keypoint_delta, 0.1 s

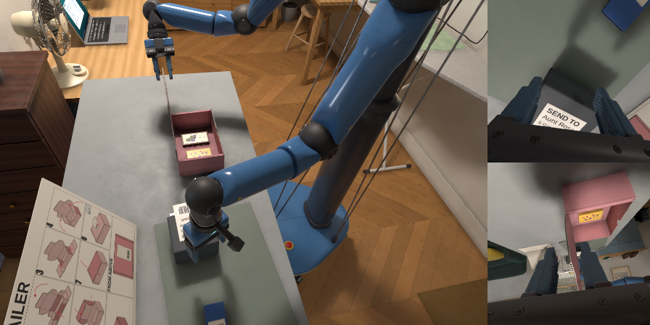R -236 643 933, 19 67 -72, 97 -2 24, 33. L -42 727 341, 0 100 1, -77 1 -64, 73. Base. Camera 833, 5 76 65, 100 -7 0

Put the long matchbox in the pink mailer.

R500500500 L508508451491500509508501486 B500500500
